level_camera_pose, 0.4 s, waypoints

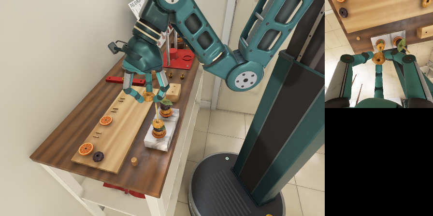R -59 313 388, -1 100 0, 86 1 51, 31, tips 0 -24 152, 21 12 152, -20 11 152. Base. Camera 1356, -5 69 73, 100 7 0
R485578347499600500586501551031t500500500i500500500m500500500 B500500500

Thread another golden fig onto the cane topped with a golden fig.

R490580347500600500586500552016t500506498i493496497m506496497
